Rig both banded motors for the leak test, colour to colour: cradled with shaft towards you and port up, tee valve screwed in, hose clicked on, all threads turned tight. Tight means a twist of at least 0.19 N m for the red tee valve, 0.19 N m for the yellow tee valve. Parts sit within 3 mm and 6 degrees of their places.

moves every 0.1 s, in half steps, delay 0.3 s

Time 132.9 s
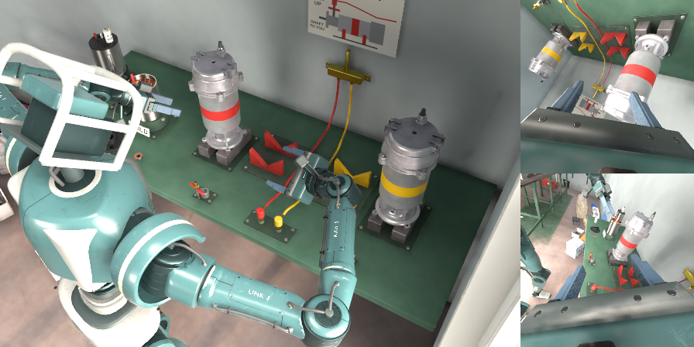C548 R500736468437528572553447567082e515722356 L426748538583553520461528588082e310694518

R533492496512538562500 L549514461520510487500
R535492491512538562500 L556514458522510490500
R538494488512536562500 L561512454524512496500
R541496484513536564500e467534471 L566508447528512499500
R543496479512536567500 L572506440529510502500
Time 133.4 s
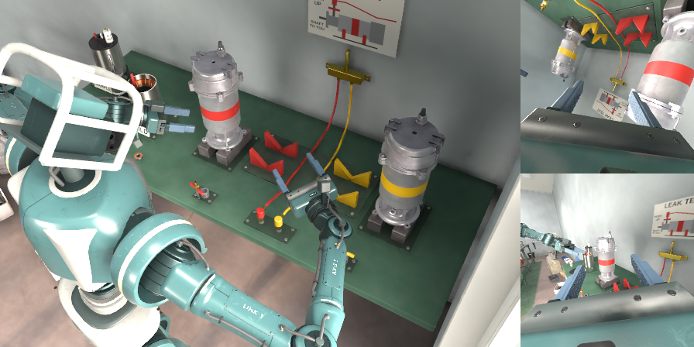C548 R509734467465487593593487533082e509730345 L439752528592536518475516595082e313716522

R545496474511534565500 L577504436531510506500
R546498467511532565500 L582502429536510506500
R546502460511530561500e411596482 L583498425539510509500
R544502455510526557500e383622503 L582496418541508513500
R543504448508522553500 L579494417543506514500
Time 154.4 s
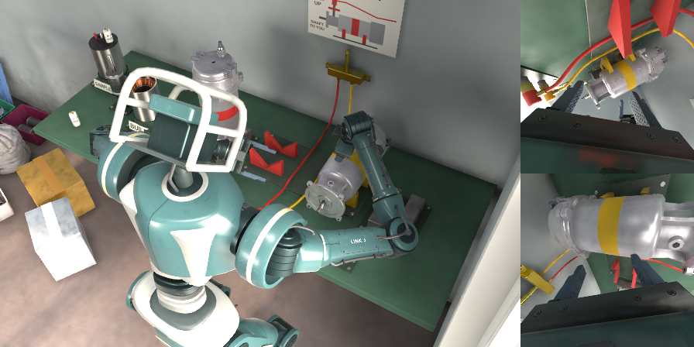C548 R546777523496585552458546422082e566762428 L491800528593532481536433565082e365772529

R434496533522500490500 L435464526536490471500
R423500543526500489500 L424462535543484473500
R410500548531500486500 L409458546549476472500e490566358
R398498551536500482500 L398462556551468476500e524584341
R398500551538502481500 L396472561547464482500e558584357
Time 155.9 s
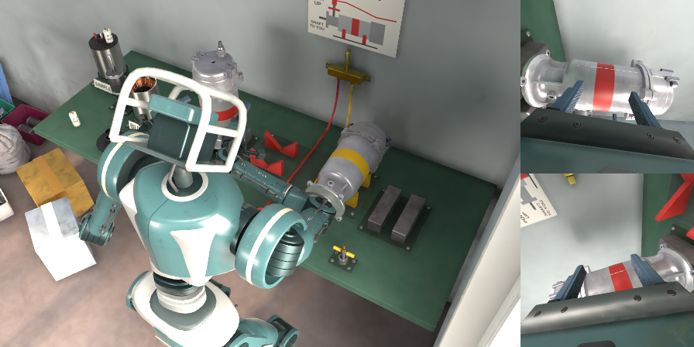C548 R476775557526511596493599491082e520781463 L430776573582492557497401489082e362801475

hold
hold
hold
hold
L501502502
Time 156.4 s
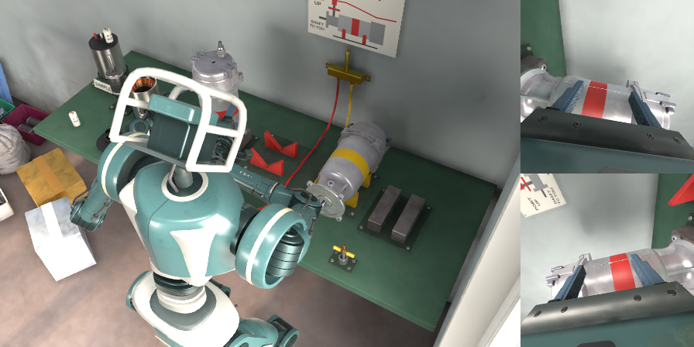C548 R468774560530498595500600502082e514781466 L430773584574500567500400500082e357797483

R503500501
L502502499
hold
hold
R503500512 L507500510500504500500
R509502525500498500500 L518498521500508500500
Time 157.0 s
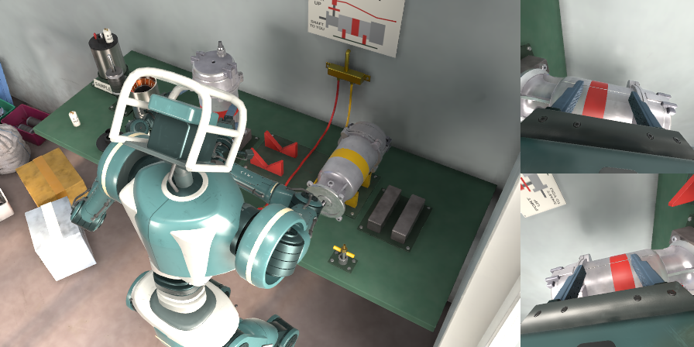C548 R468774560530498596500600502082e514781465 L430773584574500567500400500082e358797483

R512502538498496501500 L529498536500512500500
R516502547497494499500 L536498543500518500500
R515502550497494499500 L540498541498522501500
R516502546498492501500 L542498536498522501500
R511498541498490501500 L543498529500526500500
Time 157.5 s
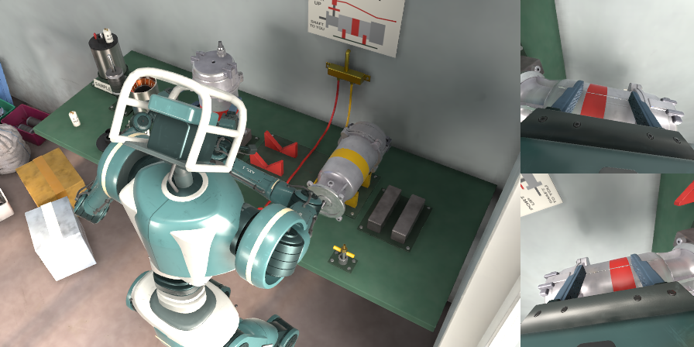C548 R470774567528499596500600501082e514779467 L435773590579500562500400500082e359796489

R504498535500490500500 L544498520500528500500
R497494528500492500500 L537494510500522500500
R492492521 L528492499500514500500
R485492515500498500500 L520494491500508500500
R481496512 L516498486
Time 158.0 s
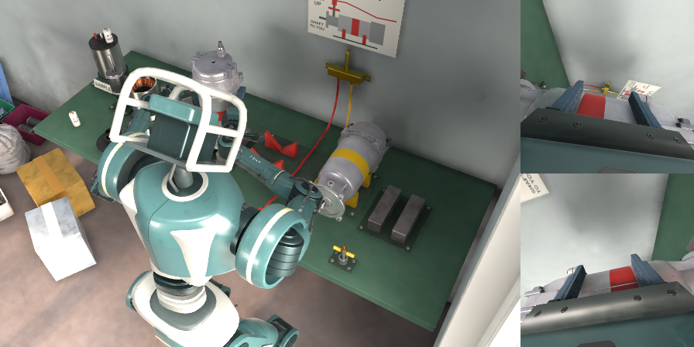C548 R473774578520500598500600500082e514775469 L447772598591500541500400500082e368795507

R479496511 L518498486
R475494513 L522500481501502502500
R474494511 L524500481
hold
hold
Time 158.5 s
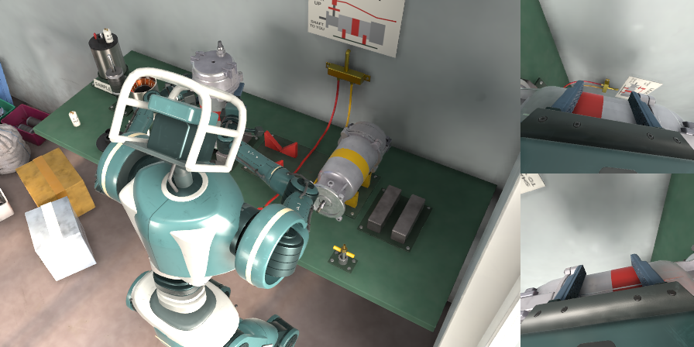C548 R472773581520502598502600498082e511773471 L450771597592499538499400500082e370794510

R473492508 L526498480
R473490508 L525496482
R475484507 L525490482
R475478507 L525484482
R475470507e488482512 L525474482
R474460505 L524464481501504502500
R473448503504496505500 L522452481500504500500
R470434502503496503500 L520438480500502500500
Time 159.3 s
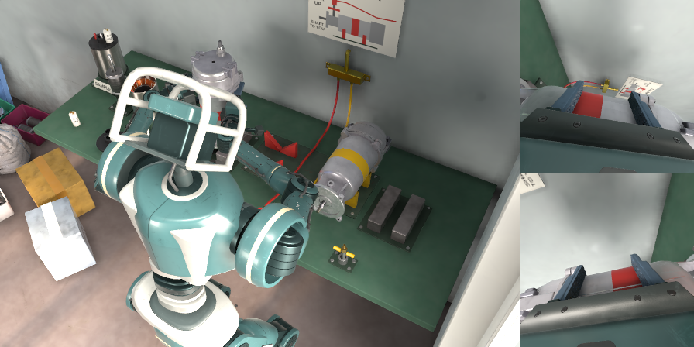C548 R472773582521502598501600498082e511773471 L450771598592500538500400501081e370794510

R470426500502496504500 L518430477498502501500e478466525
R469426498501496506500 L518432477496504502500e476462526
R473430499497496508500 L523436477493504503500
R478434499495496509500 L527440477491502504500
R485442496493496510500 L534448472489502505500
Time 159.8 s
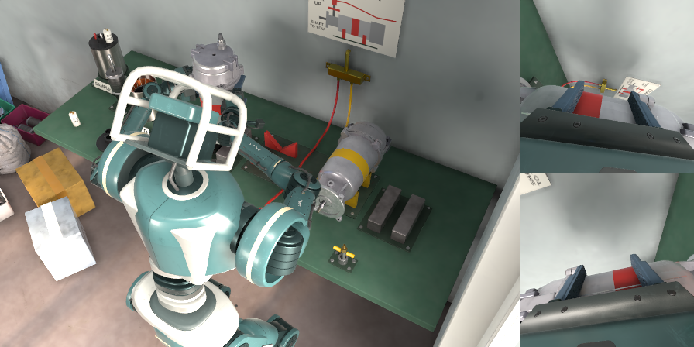C548 R473766583521504598500600496080e513769473 L450764598592503538502400502080e367790514

R490452493490496511500 L539458470485504506500
R498464490487496515500 L546468467482504508500
R501472488485496515500 L552478464480502509500
R503480488483496516500 L553484462478502510500
R505484487482496519500 L552488460478504510500
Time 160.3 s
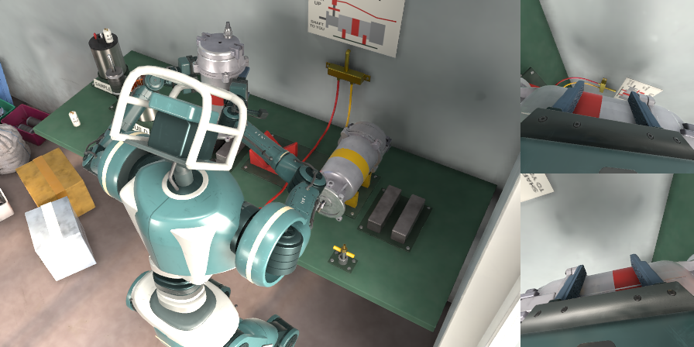C548 R477760582520516597493599485080e516765474 L455758597592514537510401514080e363781520

R503488488482496519500 L552492460478504510500
R505490487482498519500 L552494460478502510500
R505492487482498519500 L551496458478502510500
R503494488484498518500 L551496458478502510500
R503496488484498518500 L551498458477504508500
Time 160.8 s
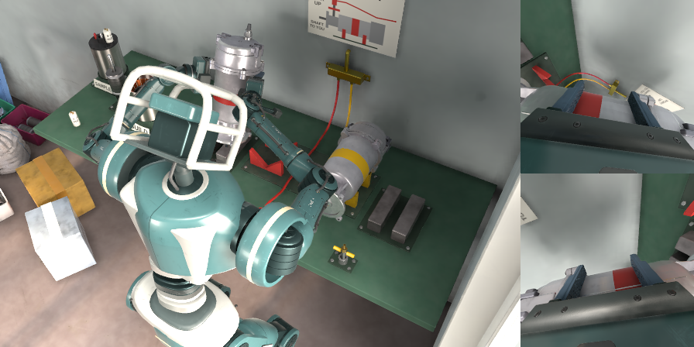C548 R486764579517537592481592467080e523765472 L464762594589532533522408532080e364774527

R501496487482498519500 L551500456477504508500
R501498487482498519500 L549502457475504509500
R499500487484498518500 L548502455477504508500
R499502487484500518500 L546502456477502508500
R497502488484500518500 L546504456477504508500
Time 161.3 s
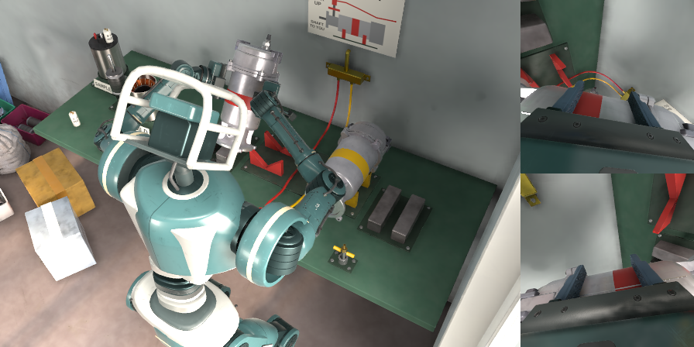C548 R495771574510558581469579448080e528765469 L473771589583551524534421551080e372772533

R497504488484500518500 L546504456476504506500
R495504489485500520500 L546504456476504506500
R493506490485500520500 L544504457476502506500
R492506492484502518500 L542504457476502506500
R490508491484502518500 L542506456476502504500
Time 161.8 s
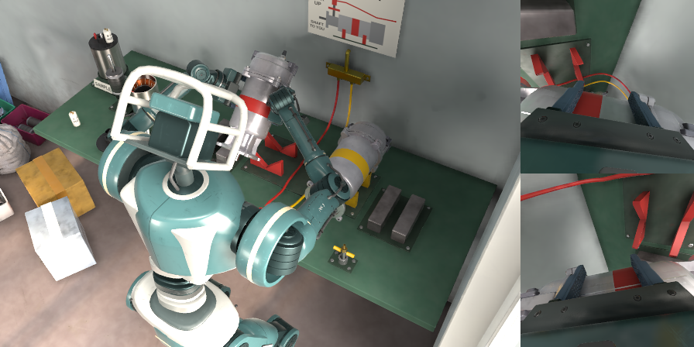C548 R503782570501575566459561432081e531766467 L480781584574566512544440567080e381772537

R488508492485502520500 L540506456476504504500
R486510493485502520500 L538506457476502504500
R485510496486504519500 L539506459476502504500
R481510495486504517500 L536508458476502504500
R480510498486504517500 L534506459476502504500
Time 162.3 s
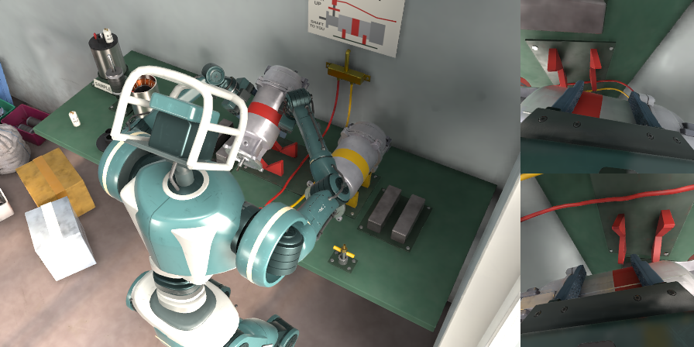C548 R509794564488588546451535420081e531766467 L485794579562578494551465579081e391773539

R478508499488504516500 L533504460476502504500
R477506501488504516500 L533500461478502501500
R474502505489504516500 L533492466481502497500
R472496506493504514500 L532484469487504495500
R470488507498504510500 L533474470492504491500
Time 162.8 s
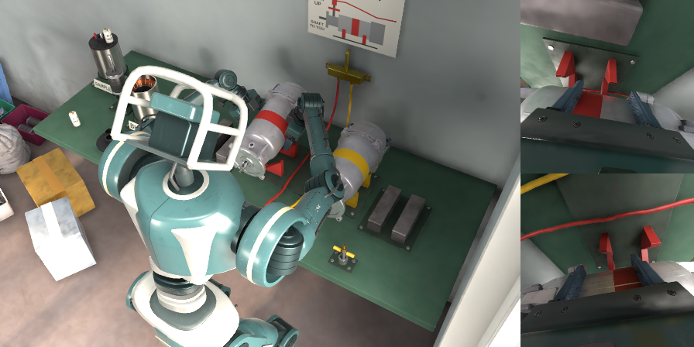C548 R511806560477593528448513416082e527765470 L487806575551583479553489584081e400774539

R469480509501504508500 L534466472494504487500
R468474512503504507500 L533460477
R469470514
hold
hold
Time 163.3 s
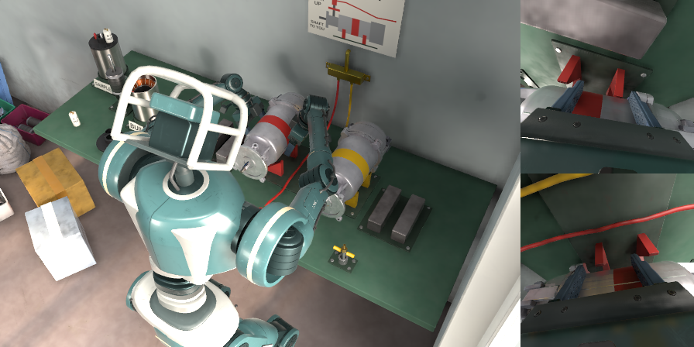C548 R512812558470594517448499415082e524762473 L487813572544584468552505585082e406774539

R472472510508506503500 L536462478505504481500
R473474508512508501500 L539468474506506480500
R473478508512508501500 L539474474507508482500
R474478509510506502500 L539476474505506482500
R470480511 L535478476504504483500
R469482514507504506500 L533478477
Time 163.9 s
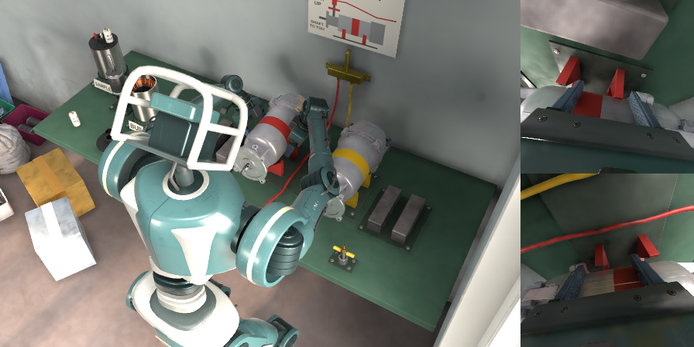C548 R512813558471594519447501415082e525765471 L488813572545584469553503585082e406775539

R471484513 L535478476
R471488513 L533482477
R471490513 L533484477
hold
hold
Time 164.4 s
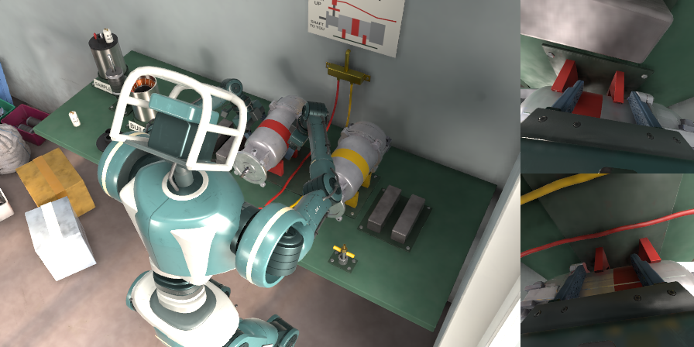C548 R512815557473594522445504416082e526767469 L488816572547583471554499584082e406776538

R474492511 L531486480
R480494509 L525488482
R487496506 L515494489
R496498500 L503498497
R501498493502502499500 L490496502504504494500
R507494486498502496500 L477490508507504501500
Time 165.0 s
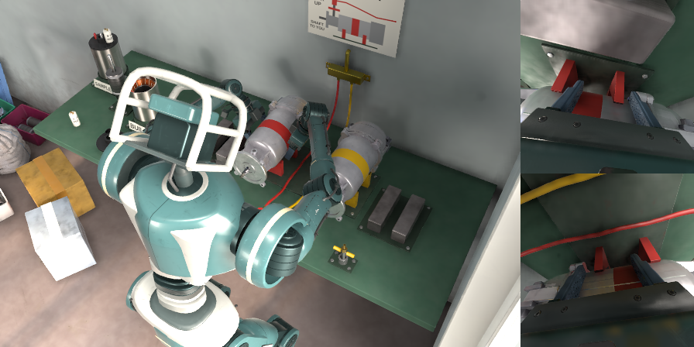C548 R512815557472593523445504417082e526767469 L489816572548583470554499584082e406776538

R512480484494502492500 L468476512513502514500
R513468479493502488500 L467458510517500523500
R514456468493502488500e528492490 L464448503523500532500
R514450452491502489500e538494481 L459448496525502537500
R515446430491500489500 L451464482521506532500
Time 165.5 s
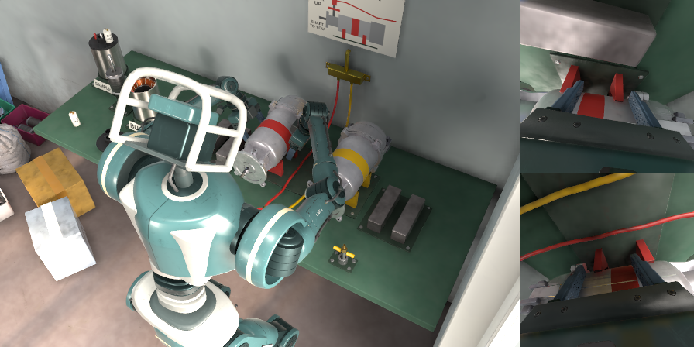C548 R514812554476595522444505417082e528768467 L483812573543587476556495583082e402775539

R515444410490500491460 L445482469515510524460e461480506
R514444398490500493460e557506451 L447492458510512518460e454490499
R514444393490500493460e573480446 L449496453508512514460
R514450387490498491461e585454439 L451500447505512511460
R516456386490498493500e586436432 L456500445504510509466
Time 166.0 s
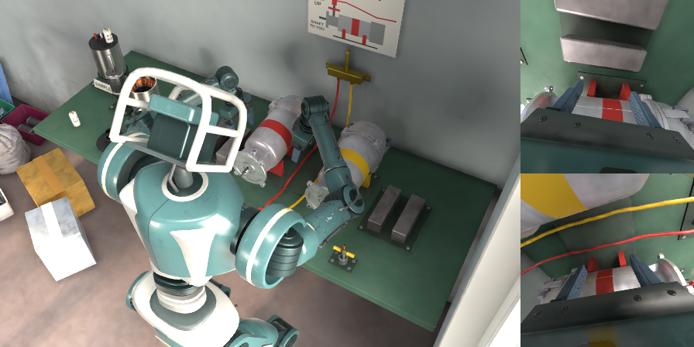C548 R518799539485598515444504417078e539769460 L471804570518598492560495580082e395768542

R518462385491498495500e580428424 L459498441504508509500
R520468382491498495500e572422416 L460498439503508507500
R525478382492500497500e559438406 L458498440502506505500
R531488382494500496500 L458498438502506505500
R536502384494498496500 L455498437502506504500
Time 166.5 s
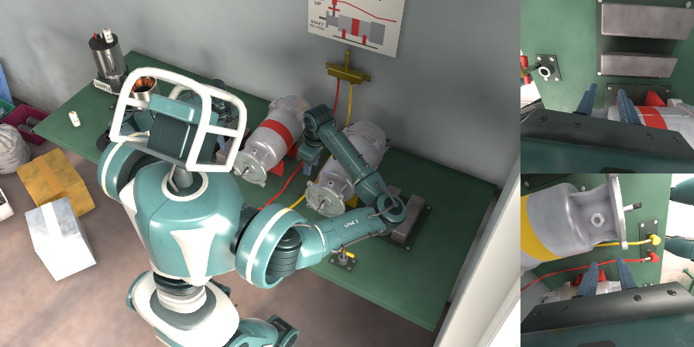C548 R523785506493599508445503417030e561757442 L457803553507600497569497572032e383767540

R539518389495498498500 L453496438500504504500
R542536396495498498500 L453496438500504504500
R544550406494498496500 L454496439
R544564420 L455496441499502503500
R539568435497500497500 L459496446499502503500
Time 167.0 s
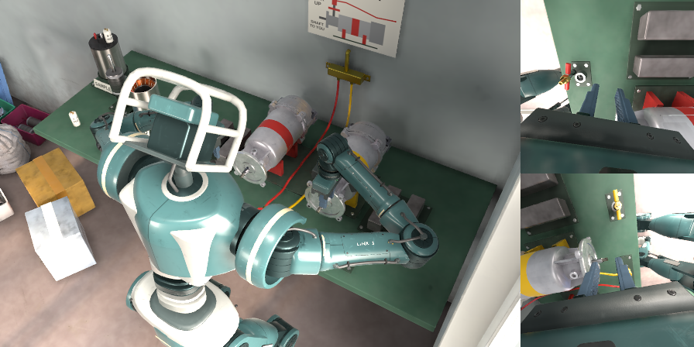C548 R532786474497600504445502416030e572749413 L444803536502600500573499569030e370765536

R529556457497500497500 L470498461499502503500
R518538477 L481500476
R509520490497500499500
L498500496
hold
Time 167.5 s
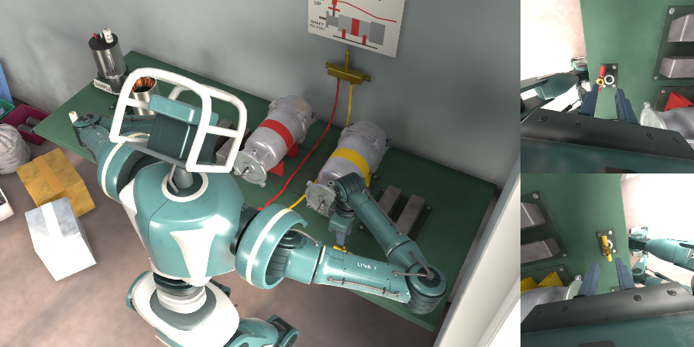C548 R542801457500600501446501416030e571749387 L434802523500600500574500567030e360760532

hold
R501516502 L497518497501502502500
R501534502 L495536493503504501500
R501542502 L494544492
R501540502 L495544493
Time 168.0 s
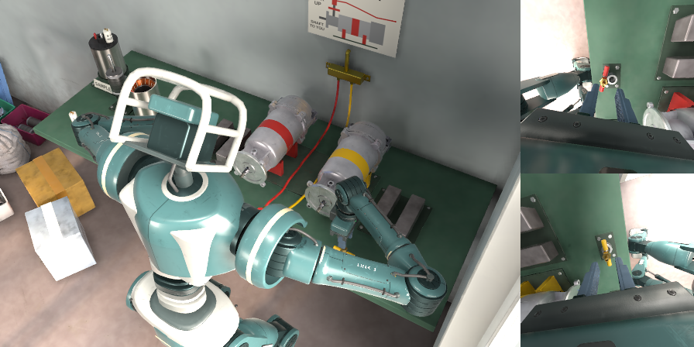C548 R543804456500600500446500416030e570749385 L433803521500600500574500567030e359759531

R500530500 L497536497
R500518500 L499524498
R500508500 L500512500
hold
hold
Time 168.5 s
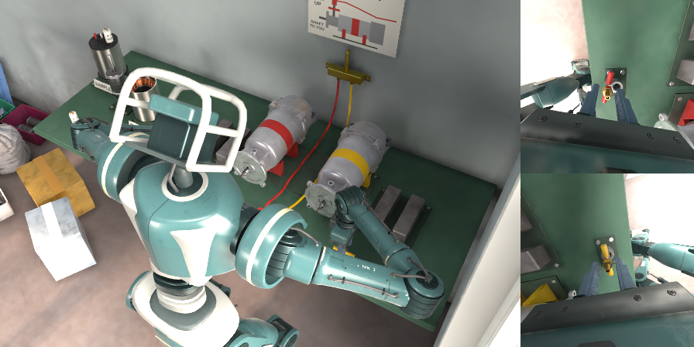C548 R543814456500600499446500416030e570752386 L432814520500600500575500566030e357761529

R500500500501500502470 L500500500500502500470
hold
hold
hold
hold
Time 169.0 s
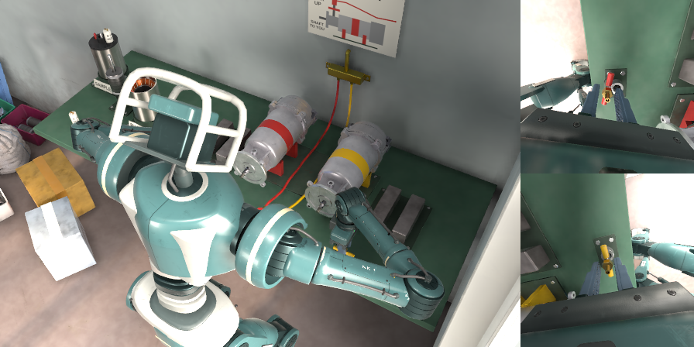C548 R543815456500600500446500416021e570752386 L432815520500600500575500566023e357762528

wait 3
R500490500 L500490500
R500478500 L500478500
R500460500 L503458501500498500500
R498440501 L504440505500496500500
R498422505499500498500e508474509 L512424508500492500500
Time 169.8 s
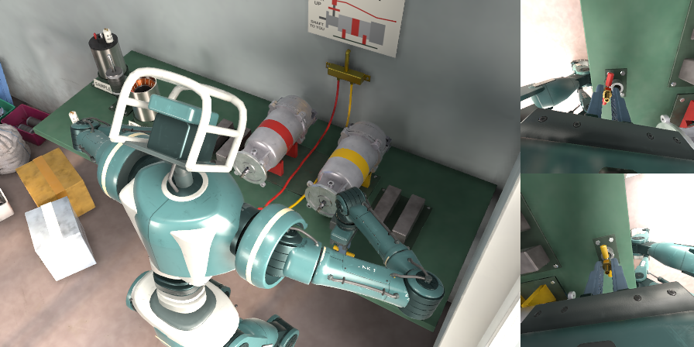C548 R543814456500600500446500416015e570752385 L432814520500600500576500566015e357761529

R495414509 L519414509500490500500
R489410516 L526410508499490498500e546480536
R485408520 L536410506497490499500e553460547
R477412532 L546412501498488501500e573452551
R469422544e510472583 L558420499500488500500e584448548
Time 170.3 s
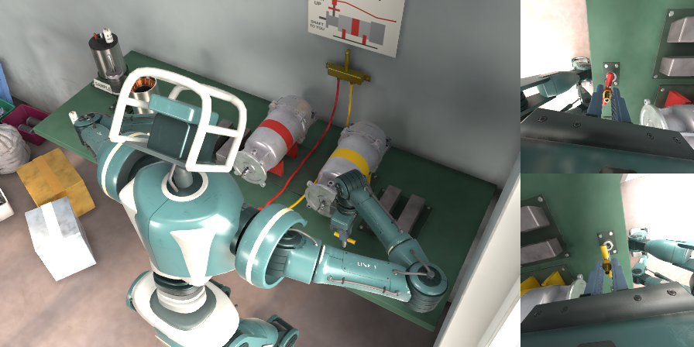C548 R543798457500600500446500416015e571747387 L434799521500600501573500569015e362759533

R465438559e507454591 L573434497499488498500e590446541
R463452571e501440591 L582448497499488498500e589438533
R470470581500500500500e491450589 L589464503499488498500e584436522
R481486587e487474584 L592478510501488497500e574438515
R497500584e484492573 L587494523501490497500e563448505
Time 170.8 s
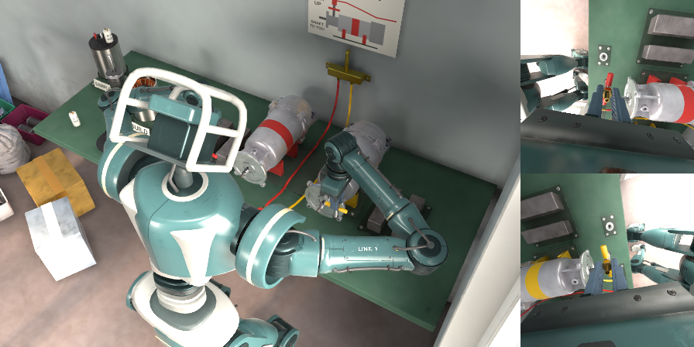C548 R536775466500600500446500416015e574739407 L446775521499600500565500576015e383746546

R508508573 L574504535501490497500e546466501
R511508550 L552508534501492497500
R509504526 L531506526
R505502511 L513504514500498500500
hold
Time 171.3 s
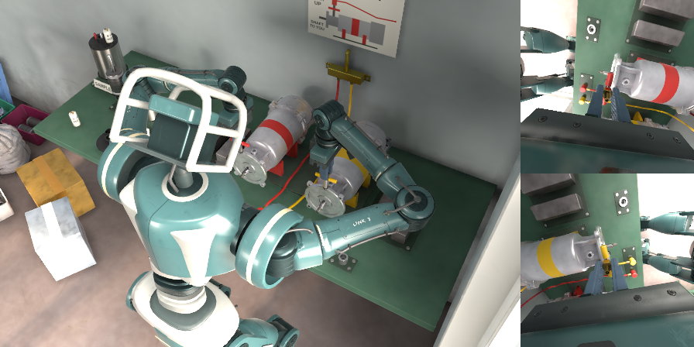C548 R531770490500600499446499416015e570732428 L471769525499600500555501583015e402732550

hold
hold
R506502508 L506502508
R512506519 L512508519500502500500
R516516526 L515518524
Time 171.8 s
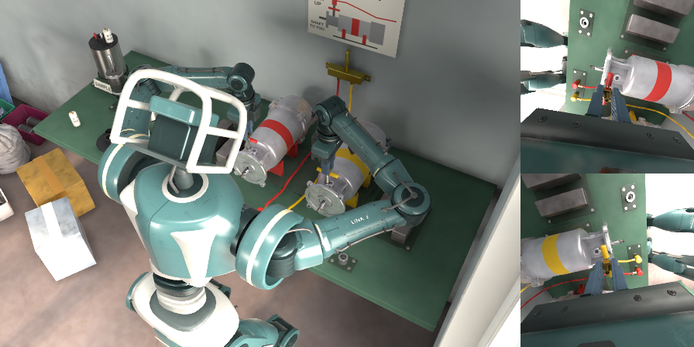C548 R533770493500600500446500416015e570733430 L475770529500600500553500585015e405732550

R516524526502500499500 L515526524500502500500
R510526518 L509528516
R503522507503500501500 L503524507
R502518504 L502518504
R502512499 L501514502
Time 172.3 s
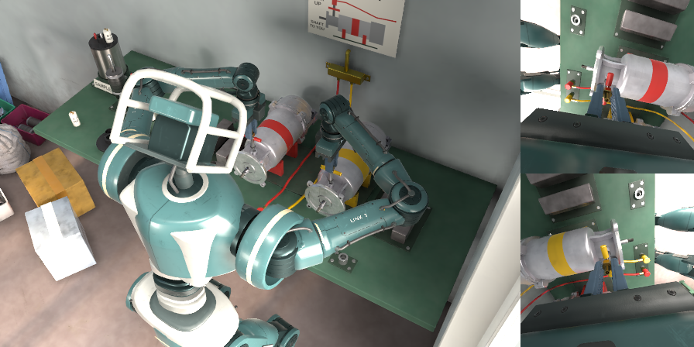C548 R536775499500600500446500416015e569735432 L479775534499600499554501584015e406734550

R500510500 L500510500
R500508500 L500506500
L500506500
hold
hold
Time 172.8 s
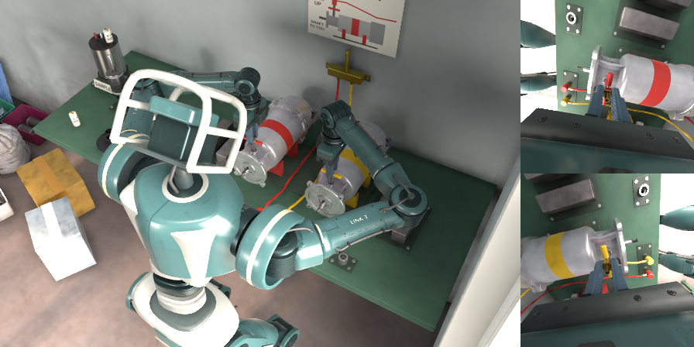C548 R537779499500600501446501416015e569737432 L479778535500600500554500584015e406736550

R500504500500546500500e501494497 L500504500498546501500
R500504500498592501500 L500502500497594499500
R500502500498608501500 L500502500497610499500
R499502498500600500513 L499502498498600501513
R499502498500562500500 L499502498498562501500
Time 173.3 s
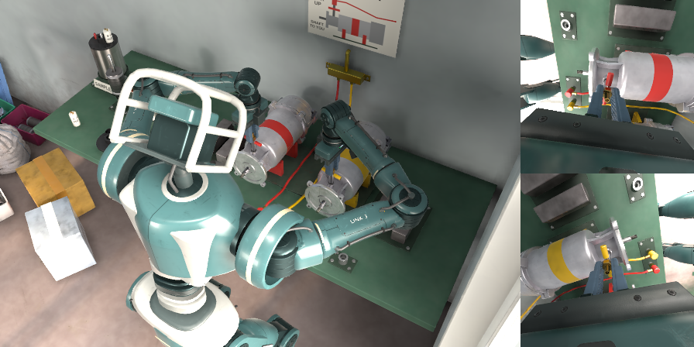C548 R537779499500600501427501431015e569737432 L479779535500600500573500568015e406736550

R500502500499522503500
L499500498498504501500
R500500500500500500500
hold
R501498497 L499500498
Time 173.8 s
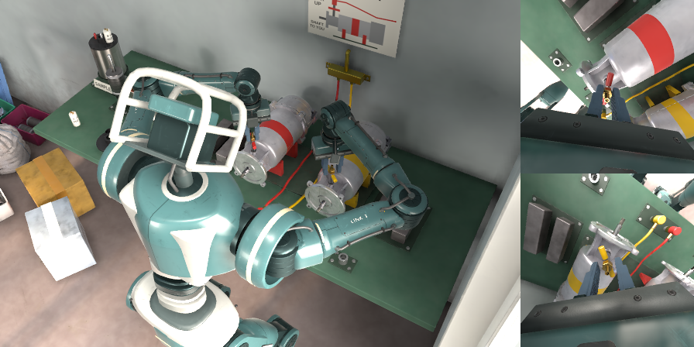C548 R537779499500600501401500484028e569737432 L479779535500600500599500516018e407737550

R503496486 L502496484
R505494472 L506492469
R506494464 L508492464
R503498466500498500472 L503496466500498500472
R479504483500494500500e501496493 L479502483500494500500e482494504
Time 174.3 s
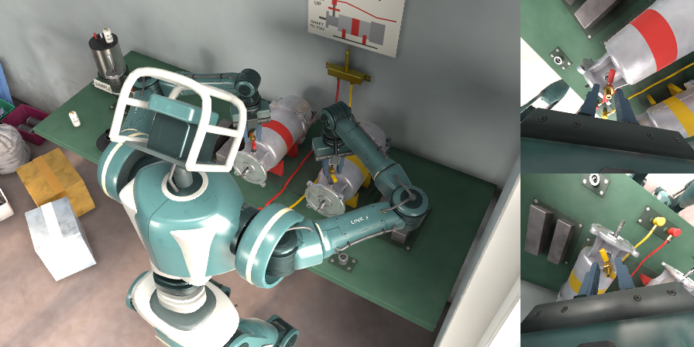C548 R537778497500600501401500484028e570737431 L479778532499600500599501515028e407737550

R458510503500488500500 L456510504500488500500
R455518526500486500500 L453520527498486501500
R466528541498486501500 L466528543498486501500
R488524551500486500500 L488524551500486500500
R506514554500486500500 L506516554500486500500
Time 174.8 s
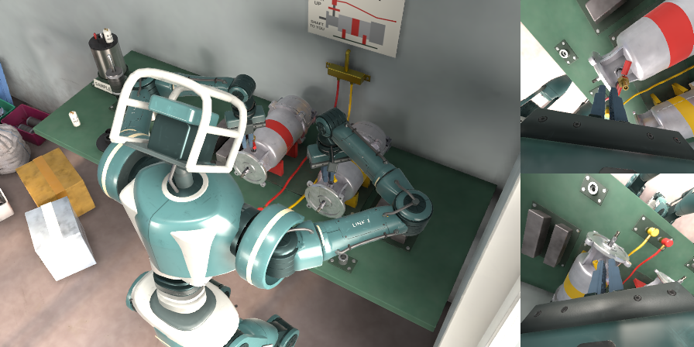C548 R532779493500600501403500477002e571737428 L474779528499600500598501521004e405736550

R526508545500486500500 L526506545500486500500
R541504534500484500500 L543502534500484500500
R550500515502484499500 L552500514502486499500
R556500497502486499500 L555500496502486499500
R551500476500486500500 L548500475502486499500
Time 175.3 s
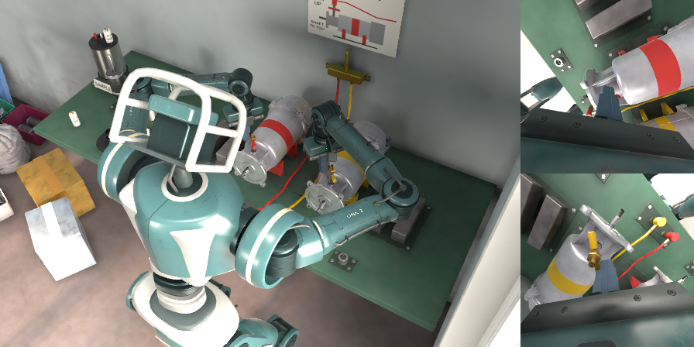C548 R532784506500600500407500464000e566739439 L475783541499600498594501534000e400739550

R539500459500486500500 L536500458500486500500
R517500449500486500500e519494448 L519498448500484500500e525492498
R497500444500486500500 L497498444500484500500
R476498449500486500500 L477498451500486500500
R459498461499486498500 L460500463500486500500
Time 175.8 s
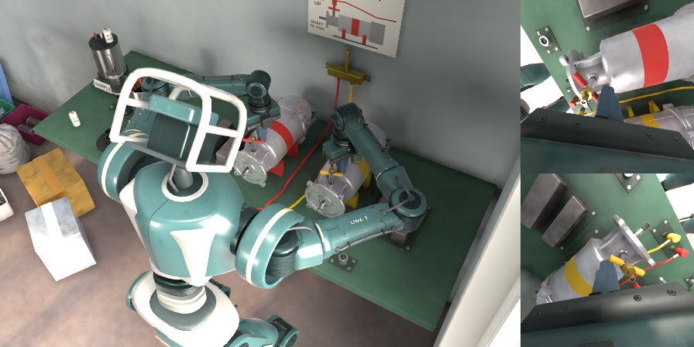C548 R545784501500600501412500452000e569739431 L487784536499600499588501547000e413739549

R448500481499486498500 L448500481500486500500
R444500503500486500500 L444500501498486501500
R449500524498486501500 L451500523498486501500
R460500539498484501500 L461500541500486500500
R480500550501484502500 L479502553500486500500
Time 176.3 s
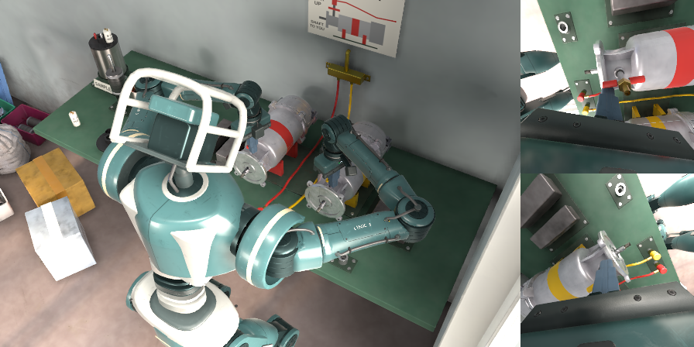C548 R535784491501600501420501440000e571739425 L478783527500600500580500559000e408739550

R500500555501486502500 L498502555501486502500
R522500551500486500500 L522500549501486502500
R539500540502486499500 L539500540500486500500
R549500522502486499500 L551500521500486500500
R554502503500486500500e509494481 L555500502502486499500
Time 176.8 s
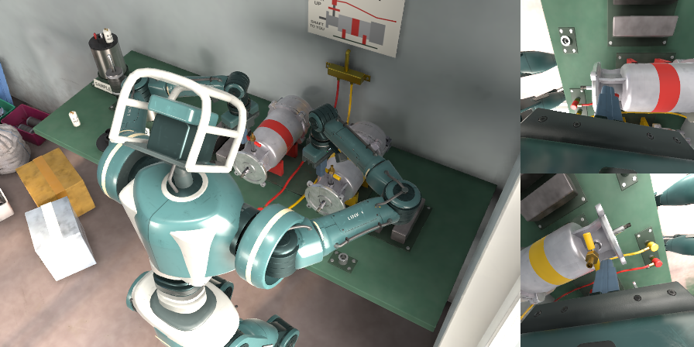C548 R529784503500600500429500429000e567739437 L472783538499600499572501570000e398739549

R552500479500486500500e515494465 L552500479502486499500
R542500462500486500500e519494454 L542500462500486500500
R524500450500486500500e518500451 L523500448500484500500e530500498
R504500444500486500500e516502452 L502498445500484500500
R479498448501486497500 L480498450500486500500
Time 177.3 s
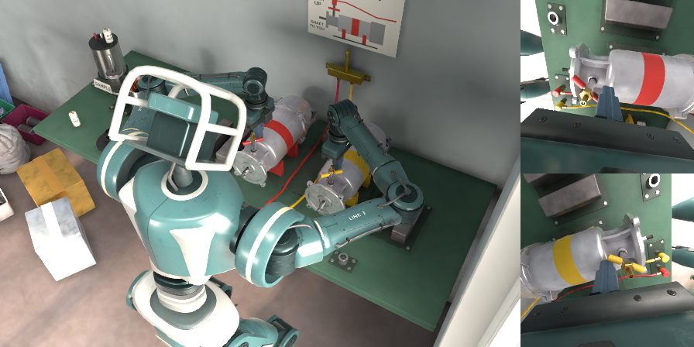C548 R543784504500600501440500420000e568738435 L485783540499600499561501579000e410739549

R464500457499486498500 L464500457500486500500
R450500476498486501500 L450500476500486500500
R446500495498484501500 L444500496500486500500
R448500516500484500500 L447500519498486501500
R456500534500486500500 L457500536498486501500
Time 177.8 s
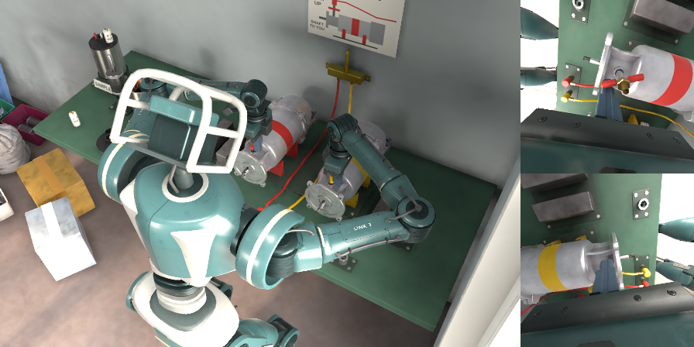C548 R539784492500600501451501413000e572738424 L482783527499600500550500587000e412739549

R473500549500486500500 L475500548500486500500
R494500555500486500500 L494502555500486500500
R516500552501486502500 L516502552501486502500
R534500544501486502500 L534500544501486502500e531494502
R549500527500486500500 L548500525500486500500e542494501
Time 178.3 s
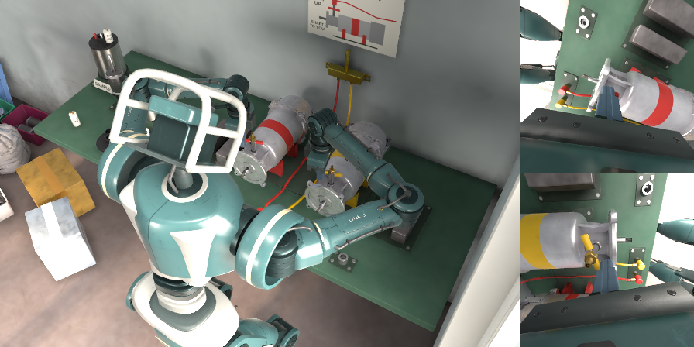C548 R529784499501600501464501407000e568739434 L471783535500600499537501593000e398740549

R553502507500486500500 L553500507502486499500e550494500
R553502486502486499500 L553500486502486499500
R545500469502486499500 L546500467502486499500
R529500452499486498500 L529500452500484500500
R508500444499486498500 L508500444500484500500
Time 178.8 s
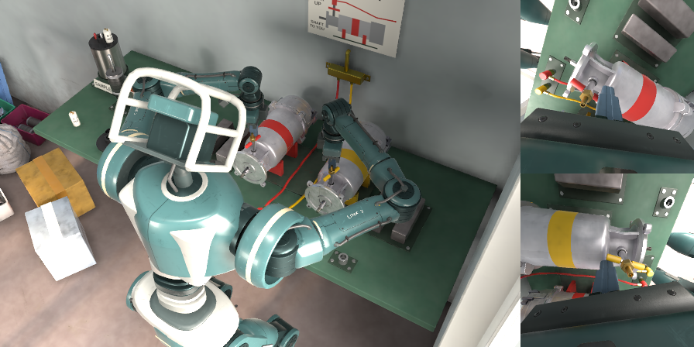C548 R539784507499600501477501403000e567738438 L482783542499600499524501597000e406739550

R486500447500486500500 L488498447499486498500
R468498453500484500500 L469498455500486500500
R454498470500484500500 L453500473500486500500
R446500491498486501500e497494514 L446500491500486500500
R447500512498486501500 L447500512498486501500
